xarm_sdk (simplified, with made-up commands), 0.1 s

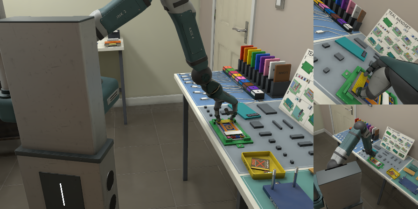R 333 -473 34, 9 2 -100, 36 -93 1, 23, tips 15 20 124, 15 72 125, 6 44 74. Base. Camera -829 -454 573, 90 21 -38, 21 -98 -3
arm.set_servo_cartesian([333.0, -473.4, 34.0, 179.2, -5.4, 20.9])
arm.set_gripper_position(204)
arm.move_thumb(14.9, 19.8, 124.2)
arm.move_index(15.4, 72.3, 124.8)
arm.move_middle(6.2, 43.5, 73.8)
base.move(0.0, 0.0, 0.0)

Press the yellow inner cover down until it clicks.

arm.set_servo_cartesian([332.8, -472.2, 18.0, 179.5, -5.3, 20.9])
arm.set_gripper_position(43)
arm.move_thumb(15.9, 29.8, 123.2)
arm.move_index(16.4, 63.3, 123.8)
arm.move_middle(6.2, 43.5, 71.0)
